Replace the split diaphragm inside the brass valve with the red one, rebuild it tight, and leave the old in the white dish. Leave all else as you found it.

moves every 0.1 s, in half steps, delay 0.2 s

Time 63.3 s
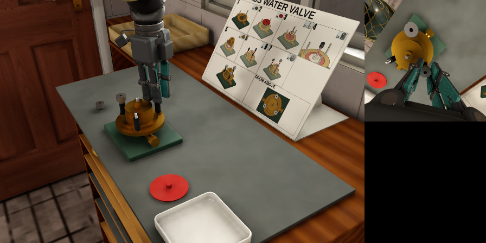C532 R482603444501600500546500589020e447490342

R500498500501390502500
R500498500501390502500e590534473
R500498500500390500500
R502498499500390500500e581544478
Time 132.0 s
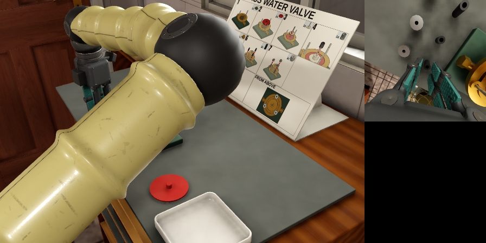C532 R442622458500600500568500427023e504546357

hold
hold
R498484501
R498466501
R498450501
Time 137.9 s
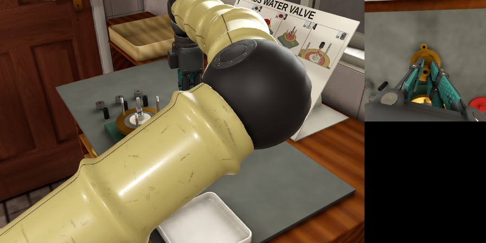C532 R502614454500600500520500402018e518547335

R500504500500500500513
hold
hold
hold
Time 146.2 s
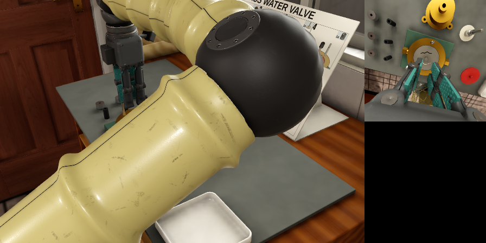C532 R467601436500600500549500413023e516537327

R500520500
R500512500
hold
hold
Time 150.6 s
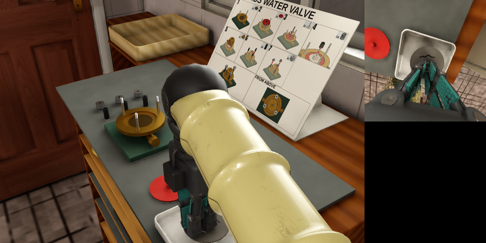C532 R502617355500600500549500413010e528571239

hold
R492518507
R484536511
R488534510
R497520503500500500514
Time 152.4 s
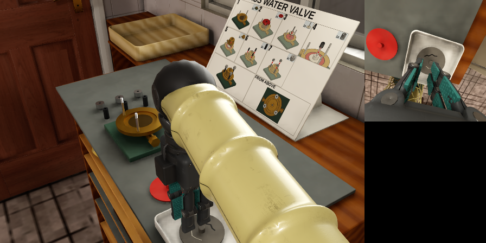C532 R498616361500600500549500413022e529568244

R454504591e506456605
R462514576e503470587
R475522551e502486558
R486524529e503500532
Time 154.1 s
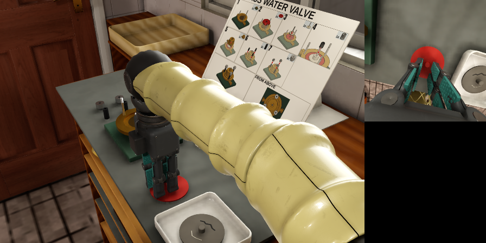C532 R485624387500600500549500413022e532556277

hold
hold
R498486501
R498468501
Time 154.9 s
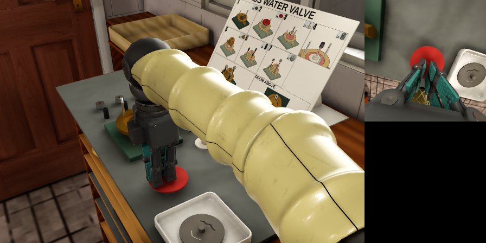C532 R485616387500600500549500413010e531553276

R465436594
R457446611e473454614
R455458617e470464619
R456470619e465470616
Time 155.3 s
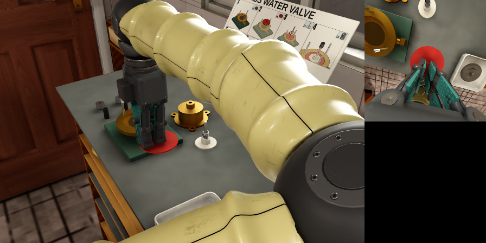C532 R480602402500600499549499413010e527544289

R459480608e466478604
R465490594e470488588
R473504572
R480516554
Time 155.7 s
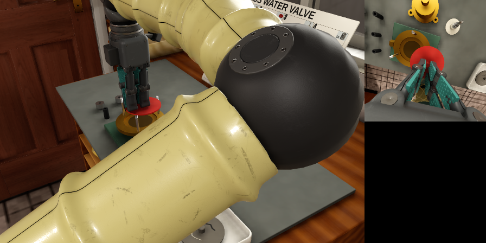C532 R471596426500600499549499413010e520537314

R490536528
R498554509
R502556499e516528504
R501546498
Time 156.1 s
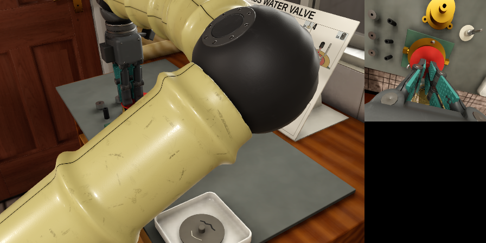C532 R467601436500600499549499413010e516537327

R500532500
R500520500
hold
hold
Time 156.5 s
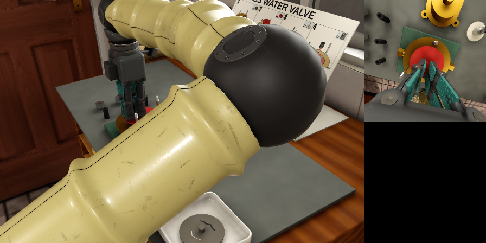C532 R468610436500600500549500413010e518541328

hold
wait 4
R496502499
R496506499
R498508501
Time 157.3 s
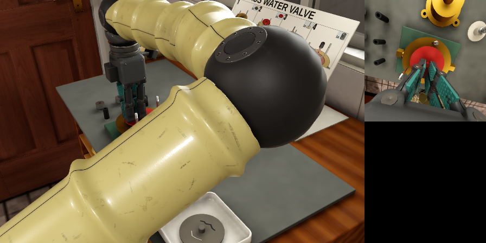C532 R468611436500600500549500413010e518541328

R498508501
R500506500
R500506500
hold
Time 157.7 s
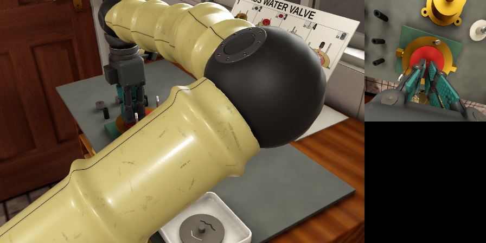C532 R467612436500600500549500413010e518542328

hold
hold
R498500499500500500515
R498500499500500500512
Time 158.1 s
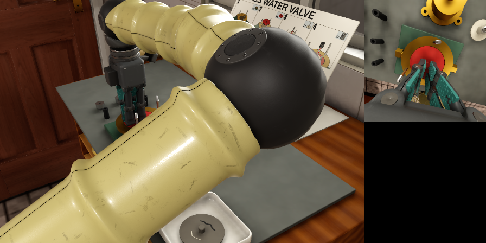C532 R467613436500600500549500413010e518542328

R500500500
hold
hold
hold
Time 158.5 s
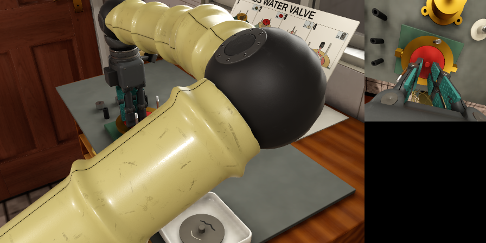C532 R467613436500600500549500413022e518542328

R498488501
R498476501
R500464500
R500456500e496490495
R498450501
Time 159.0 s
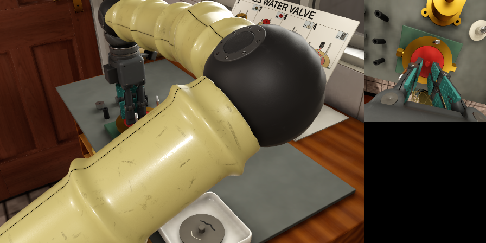C532 R467611436500600500549500413022e518541328

R506450498500500500497
R542458488
R584472475e525510449
R616496468e536528439
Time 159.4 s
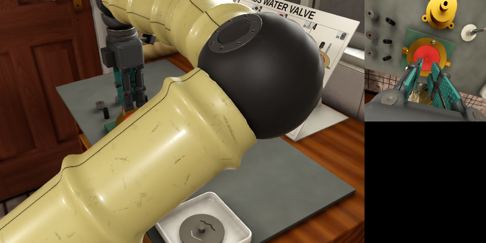C532 R468601436500600500549500413020e517537326

R624518468e536536439
R614532471e532538447
R596538474e527534457
R568538482e521528471
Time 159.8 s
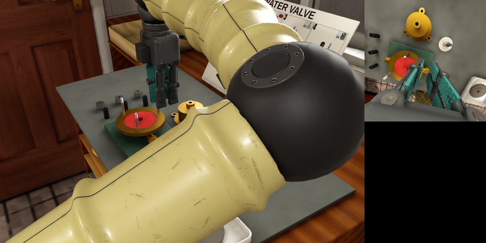C532 R490599429500600500549500413019e523542314

R541534490
R515520495
hold
R498498501
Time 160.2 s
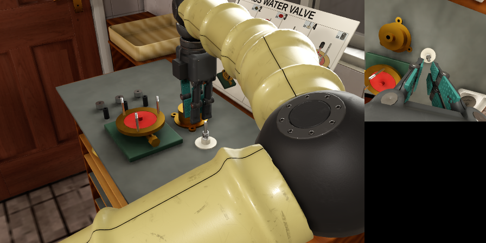C532 R506607425499600500549500413019e528548307

hold
hold
hold
R500516500
R500532500
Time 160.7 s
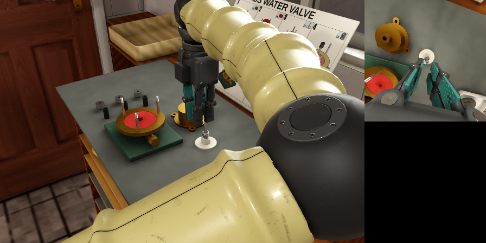C532 R506608425500600500549500413019e528549307

R502536499
R500528500
R498518501
R498510501500500500481
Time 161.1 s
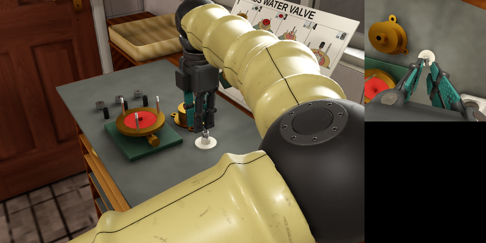C532 R506613425500600500549500413019e529550307

R500504500
hold
hold
hold
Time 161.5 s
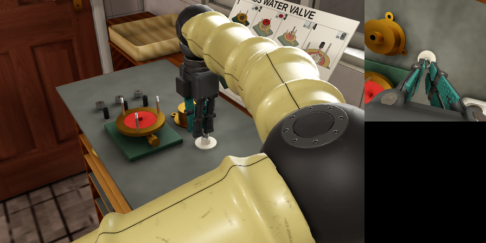C532 R506616425500600500549500413007e529551307

hold
R498486501
R494468502e496494501
R475448507e490482509
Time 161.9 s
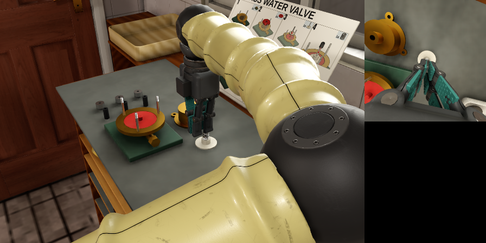C532 R506616425500600500549500413006e529551307

R452440514e483470520
R423440521e476462532
R405450526e471462542
R402462527e469464544
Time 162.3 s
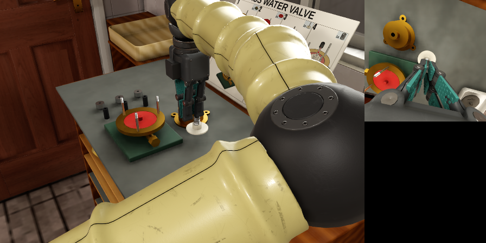C532 R499605427500600500549500413006e527547309

R405472526e472470546
R415482523e475478543
R427492521
R442504517
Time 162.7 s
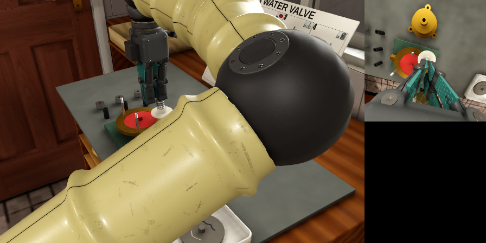C532 R479597433500600500549500413006e520539319

R457512511
R476516505
R492514502
R500508500
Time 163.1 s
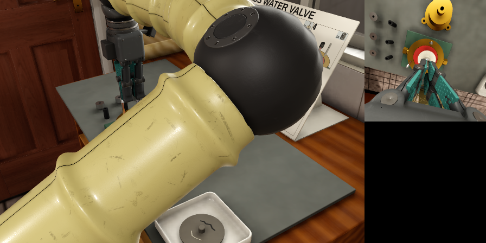C532 R467598436500600500549500413006e516536326

R502504499
R500502500
hold
hold
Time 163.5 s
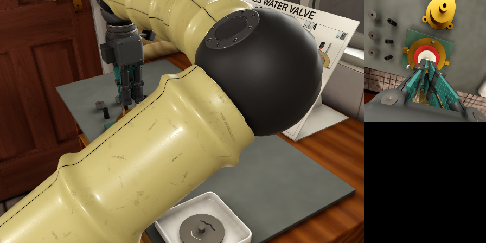C532 R467600436500600500549500413006e516537326

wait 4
R500502500
R500508500
R500514500
R498518501
R498514501
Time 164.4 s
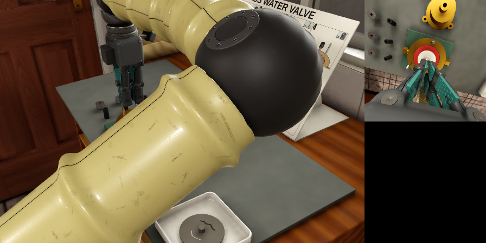C532 R467601436500600500549500413006e516537326

R500510500e504508501
R499504498e504508501
hold
hold
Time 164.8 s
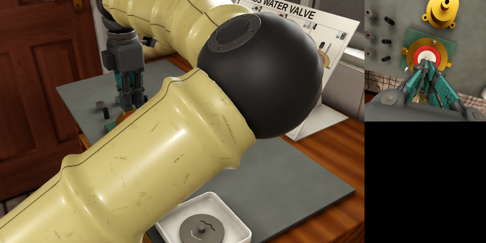C532 R467604436500600500549500413006e517538327

hold
R498500501500500500514
R500500500500500500513
R500500500
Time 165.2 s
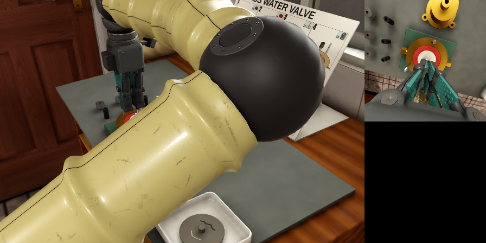C532 R467604436500600500549500413007e517539327

hold
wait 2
R498488501
R498476501
R498464501
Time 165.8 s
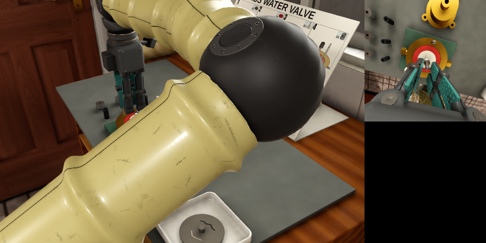C532 R467604436500600500549500413020e517539327

R505458503500502500500
R542464521500508500500e499498502
R579480543500516500512e503512512
R607508558500520500500e504522522
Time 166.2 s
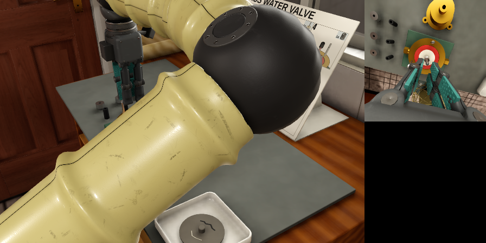C532 R468597436500600500549500413020e516536326

R614528560500522500500e505530530
R602544556500522500500e507536531
R584558546502520499500e507534529
R555560532501520498500e506528521
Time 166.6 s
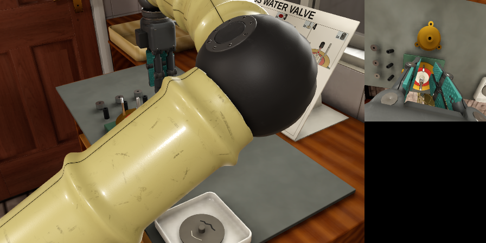C532 R488597447499600500536500407032e517540330

R528550517501520498500
R510528505501512498500
R502510501
hold
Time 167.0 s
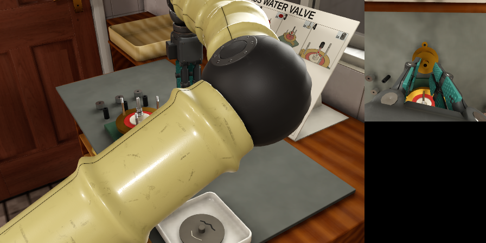C532 R501609454499600500522500402032e518546335

hold
hold
R500514500500494500500
R498528501500490500500
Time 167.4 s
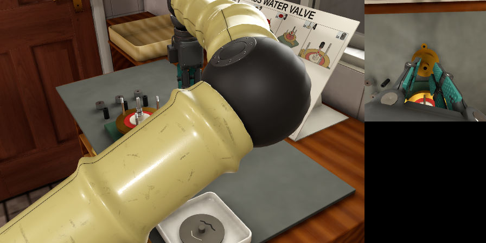C532 R501610454500600500520500402032e518547335

R498528501500492500500
R498518501500496500469
R499508498500500500500
hold
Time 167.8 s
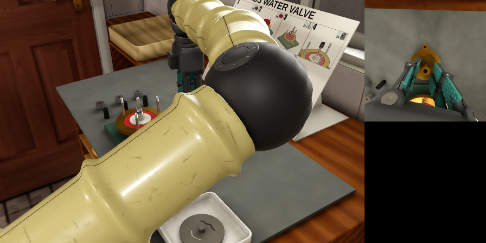C532 R501615454500600500525500403032e519548336

hold
hold
hold
hold
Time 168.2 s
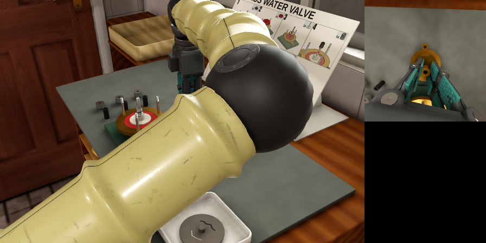C532 R501616454500600500525500403018e519549336

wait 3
R499484498
R499466498e497492497
R498442501e493484498
R498426501e489474497
R498414501e484468496
R493414498
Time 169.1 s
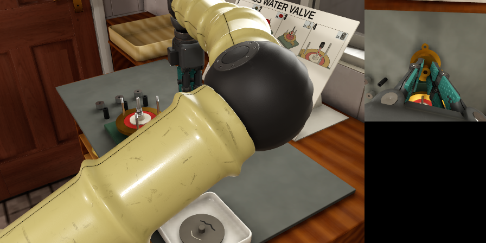C532 R502610454500600500525500403018e518547335

R468422484
R440434468500502500500
R416450456e491464469
R406464450500504500500e493470471
